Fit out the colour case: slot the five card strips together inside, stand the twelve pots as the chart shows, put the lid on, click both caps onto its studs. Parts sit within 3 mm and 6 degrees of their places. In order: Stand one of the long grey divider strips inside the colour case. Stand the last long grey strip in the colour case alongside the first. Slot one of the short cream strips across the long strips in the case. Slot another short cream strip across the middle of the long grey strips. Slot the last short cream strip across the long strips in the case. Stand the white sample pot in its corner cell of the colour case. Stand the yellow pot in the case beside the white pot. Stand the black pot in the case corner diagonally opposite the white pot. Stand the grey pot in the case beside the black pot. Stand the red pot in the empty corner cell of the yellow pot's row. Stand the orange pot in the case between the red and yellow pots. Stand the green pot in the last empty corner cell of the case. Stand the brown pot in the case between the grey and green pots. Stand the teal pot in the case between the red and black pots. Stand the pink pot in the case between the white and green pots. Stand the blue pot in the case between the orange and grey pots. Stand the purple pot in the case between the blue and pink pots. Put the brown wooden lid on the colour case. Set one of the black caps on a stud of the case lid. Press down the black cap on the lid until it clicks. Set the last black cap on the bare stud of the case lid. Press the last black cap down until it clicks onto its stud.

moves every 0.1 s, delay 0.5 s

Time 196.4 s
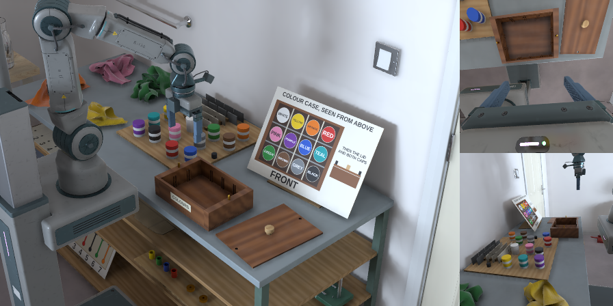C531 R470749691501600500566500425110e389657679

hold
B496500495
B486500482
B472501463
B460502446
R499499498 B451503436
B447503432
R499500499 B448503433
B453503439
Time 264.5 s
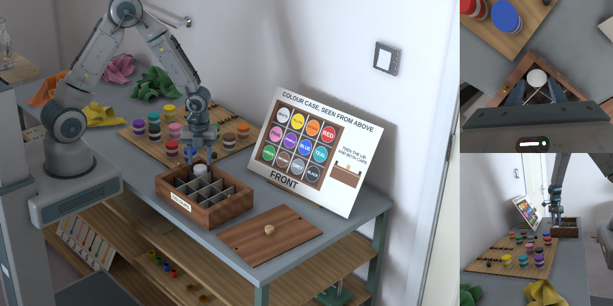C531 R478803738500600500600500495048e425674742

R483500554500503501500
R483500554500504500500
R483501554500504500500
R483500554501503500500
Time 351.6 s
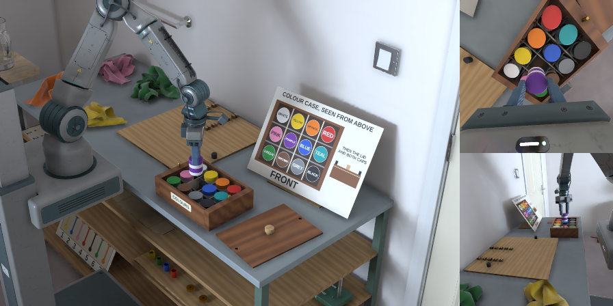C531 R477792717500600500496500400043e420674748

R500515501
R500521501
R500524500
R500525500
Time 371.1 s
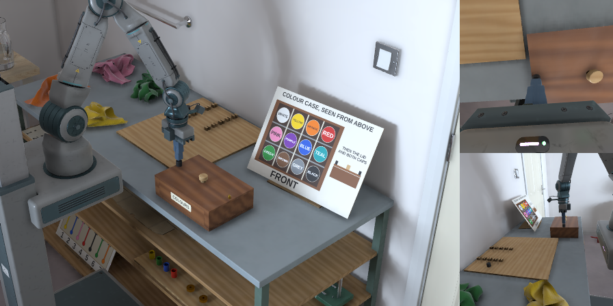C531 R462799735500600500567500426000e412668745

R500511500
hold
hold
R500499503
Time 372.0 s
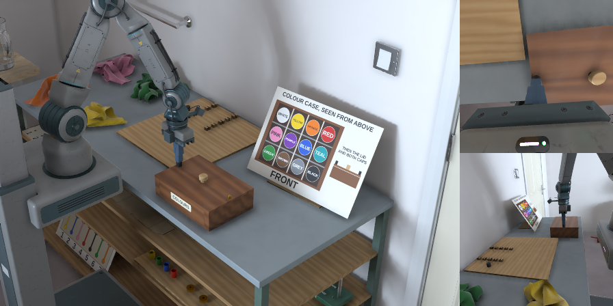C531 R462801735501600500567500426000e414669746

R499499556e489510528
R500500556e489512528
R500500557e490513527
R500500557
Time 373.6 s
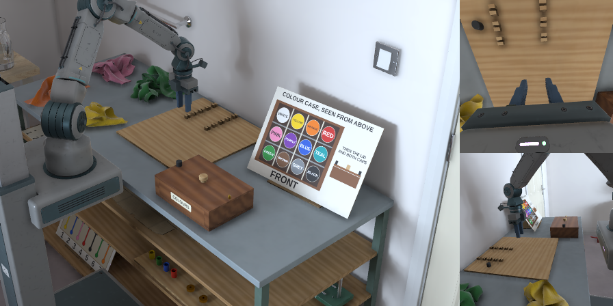C531 R461796821500600500567500426036e397690785

R500518545
R500532533
R501535517
R501529506
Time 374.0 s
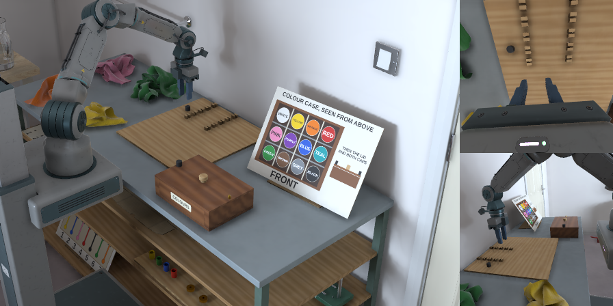C531 R460796845500600500567500426036e399704794

R501516500
hold
hold
hold
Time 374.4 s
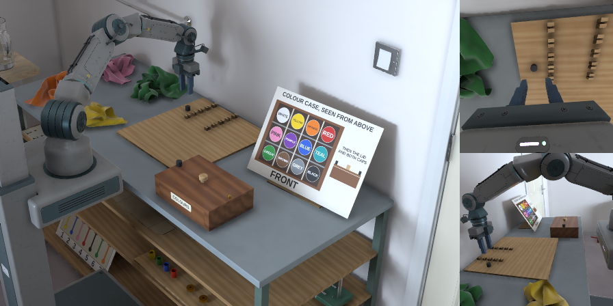C531 R460805862499600499567500426036e405720800

R501511500
R501522499
R501525499e500516505
R500519500
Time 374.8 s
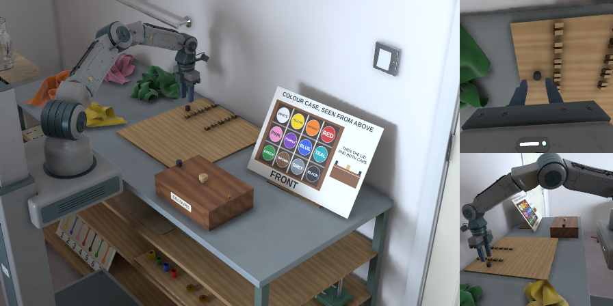C531 R460811863500600500567500426036e405722801

R500511500
hold
hold
R499500500500500500464
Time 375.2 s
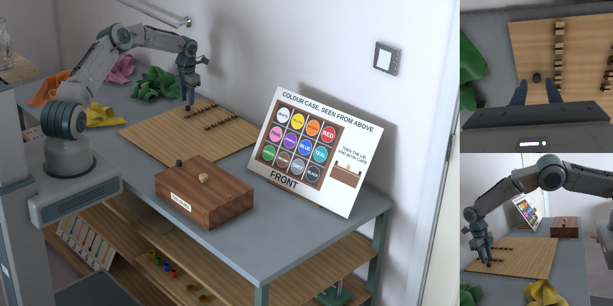C531 R460816862500600500567500426036e406724801

hold
hold
hold
R500497499
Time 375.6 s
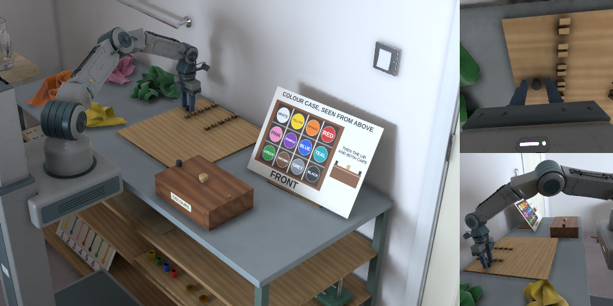C531 R461821862500600500567500426036e406728802

R500486499
R501472499
R501458496
R502451491
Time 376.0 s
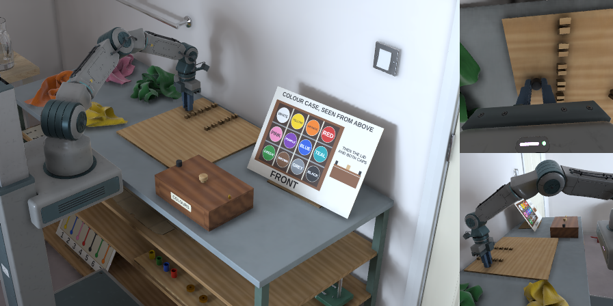C531 R460821863500600500567500426019e406728802

R504452480
R508458470
R510470459
R512482451e494467482
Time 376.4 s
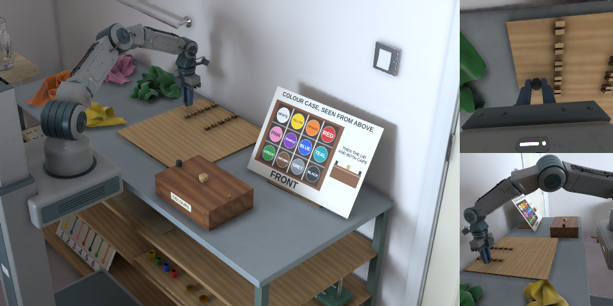C531 R460813862500600500567500426019e405724802

R513492447
R513497447
R513500447
R513500447
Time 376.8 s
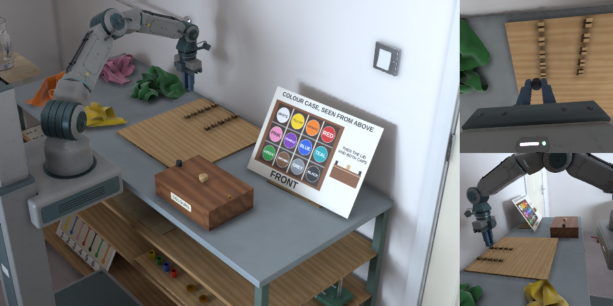C531 R463794853500600501568501426019e403709796

R513500447
R513500446e506484482
R512500446
R513500447
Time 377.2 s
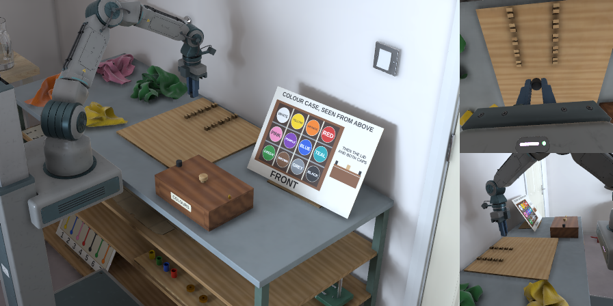C531 R469791828500600501567501426019e402693785

R513500447
R513500447
R513499447
R513499447e513492482
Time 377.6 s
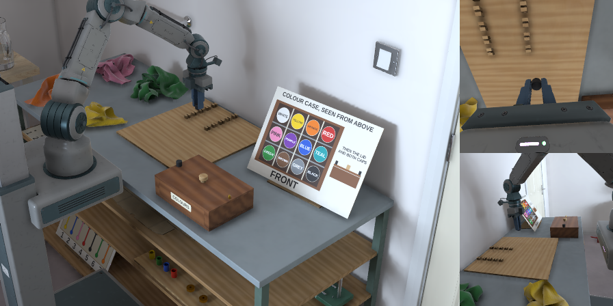C531 R474791808500600501568500426019e405687779

R513500447e513494483
R513500447e514495482
R513500447
R513500447
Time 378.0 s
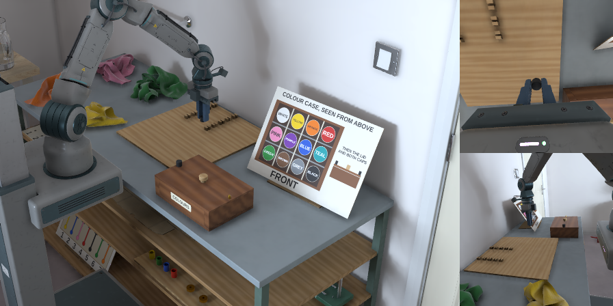C531 R481791782500600500568500426019e411680768

R513500447
R513500447
R513500447
R513500447e518502481
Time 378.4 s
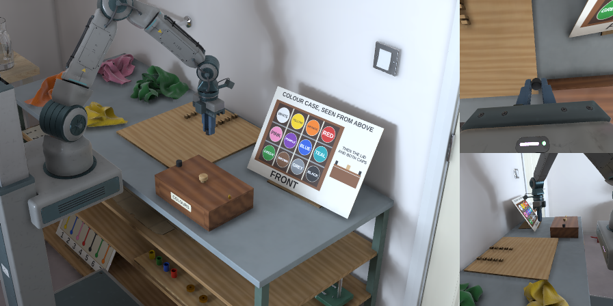C531 R486791760500600500567500426019e417678760

R513500447e519504481
R513500447e519505479
R513499447e520506477
R513499447e520507477
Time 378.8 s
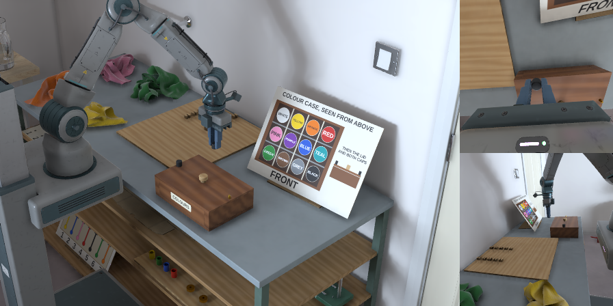C531 R491791740500600500568500426019e423677753

R513500447e520508476
R512501449e520509476
R510502459e516509480
R507503472
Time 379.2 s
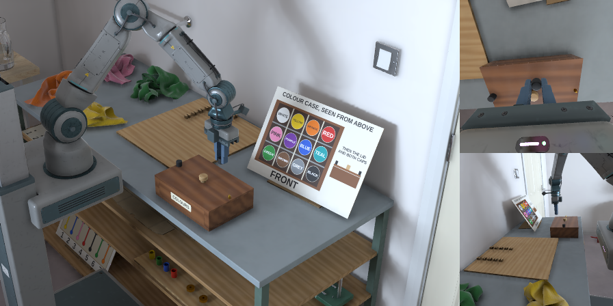C531 R498791714500600500568500426019e433679741

R503502487
R501501496
R500500500
hold
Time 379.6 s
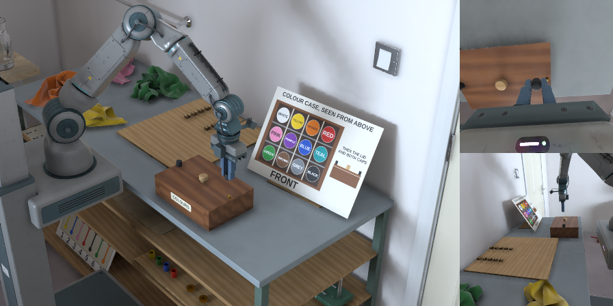C531 R502791695500600500567500426019e439682734

R500501500
R499507500
R498513499
R498516498
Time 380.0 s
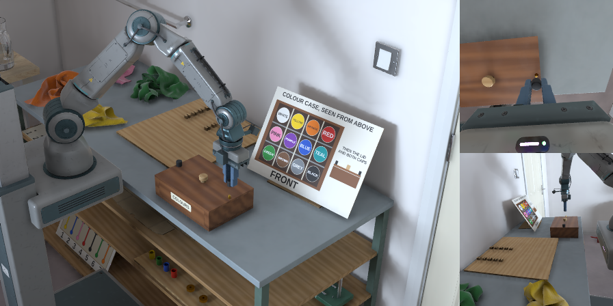C531 R504792690500600500567500426019e443684730

R499516498
R499513500
R499509501
R500507500
R500506500
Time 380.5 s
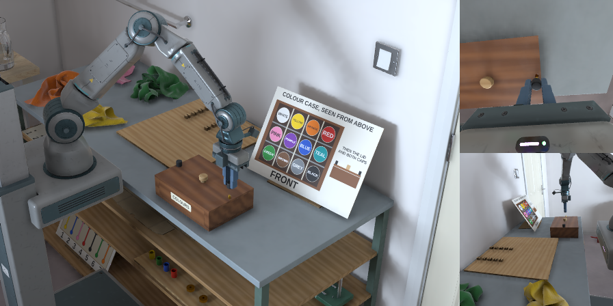C531 R503796690500600500567500426019e444685729

R500506500
R500506500
R500504500
hold
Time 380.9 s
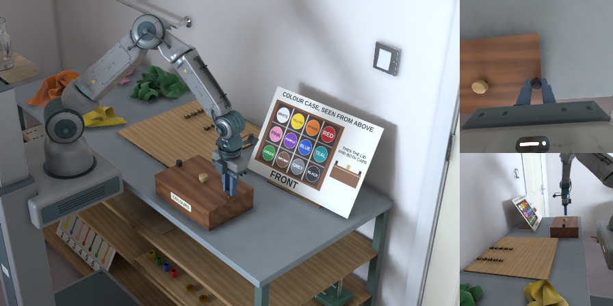C531 R503800690500600500567500426019e446687729

R500501500
hold
R500501500500500500510
R500501500500500500508
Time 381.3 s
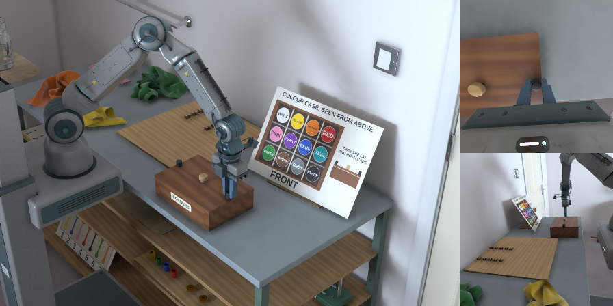C531 R503803690500600500567500426019e447688728

hold
hold
R500498500
R500491500
R500485500
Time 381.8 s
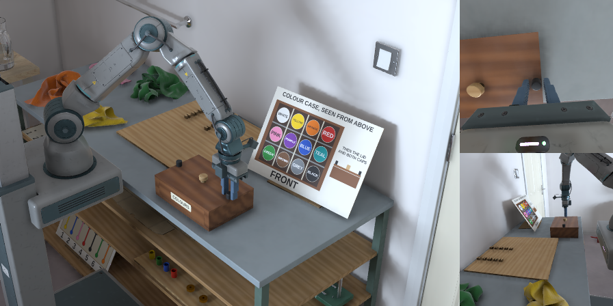C531 R503804689500600500567500426028e447688728

R500487500
R500493500
hold
hold
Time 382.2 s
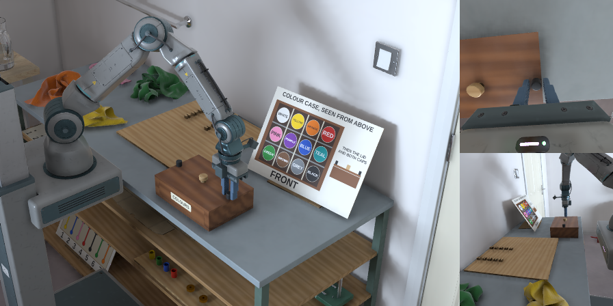C531 R503802689500600500567500426027e447688728

R499500500500500500473
hold
R500500500
hold
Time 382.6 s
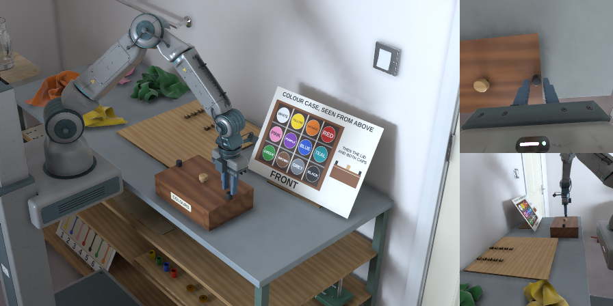C531 R503799690500600500567500426027e445686728

hold
R500503500
R500506500
R500508499
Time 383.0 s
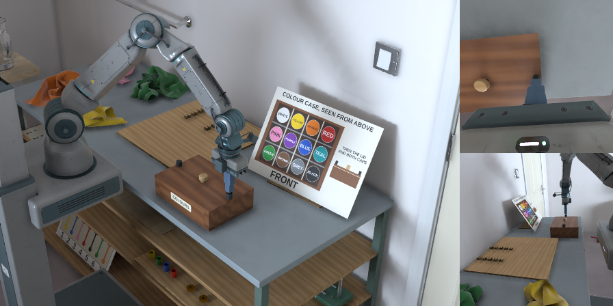C531 R503799690500600500567500426000e445686728

R500509500
R499510500
R500513500e506507502
Re506508503
hold
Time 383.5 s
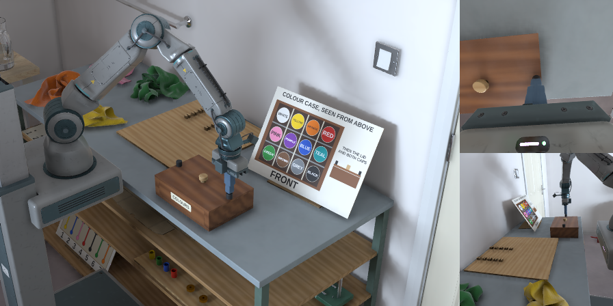C531 R503800690500600500567500426000e446687728

hold
hold
R499498500
R499483500
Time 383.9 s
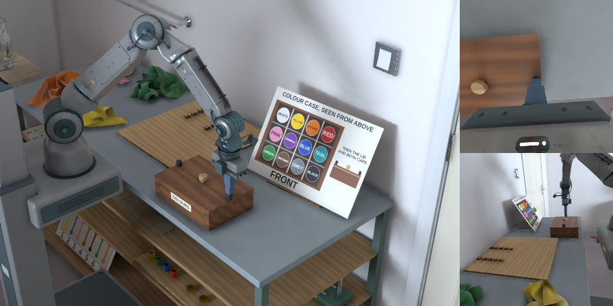C531 R503801690501600500567499426000e446687729

R497463500
R492451502500500500540
R482453504500500500540
R473459506500500500540
R464465507500500500540e458472503
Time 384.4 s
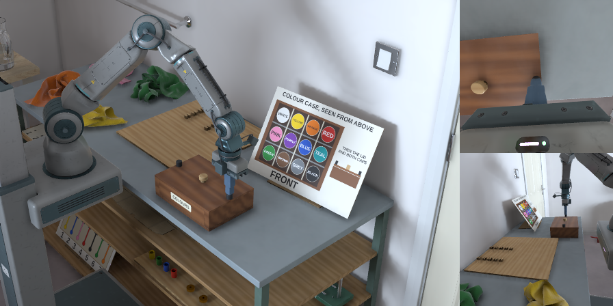C531 R503800690500600500567500426000e446687729

R461471508500500501534
R466480507
R475486505
R486493503
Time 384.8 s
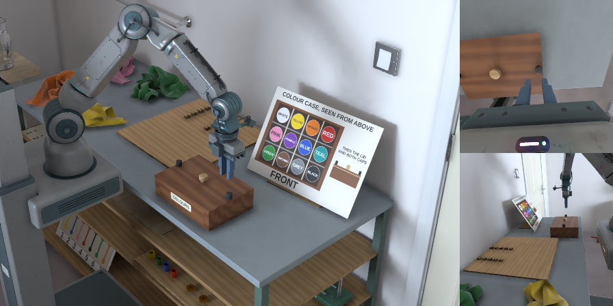C531 R498781690500600500567500426046e431674729

hold
hold
hold
hold
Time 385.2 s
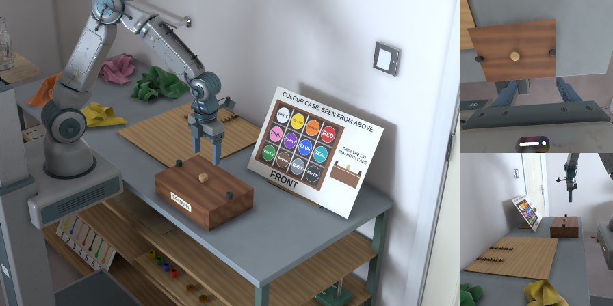C531 R484770693500600500567500426080e418667729

hold
hold
hold
hold
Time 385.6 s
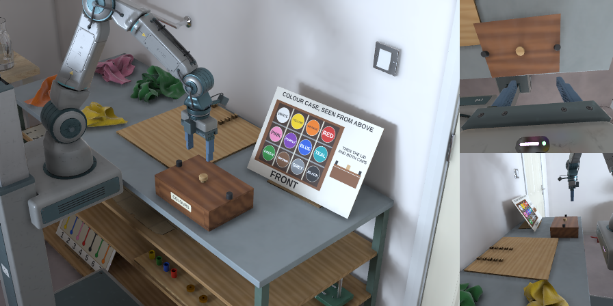C531 R481769694500600500567500426080e414665728

hold
hold
hold
hold
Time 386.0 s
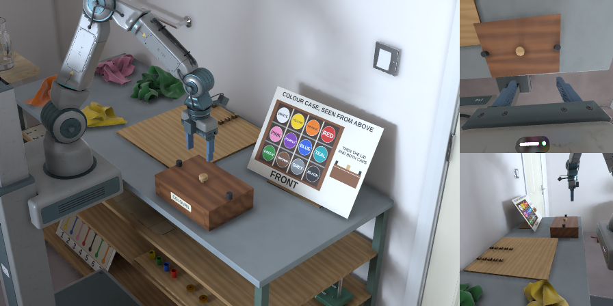C531 R481769694500600500567500426080e414665728

hold
hold
hold
hold
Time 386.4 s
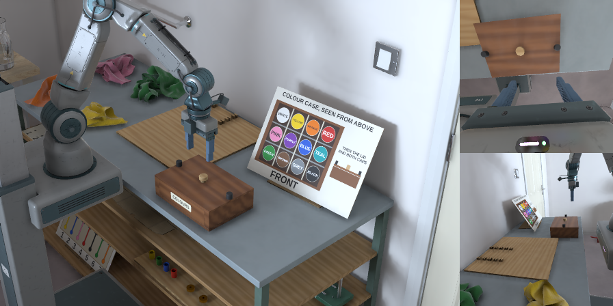C531 R481769694500600500567500426080e414665728

done
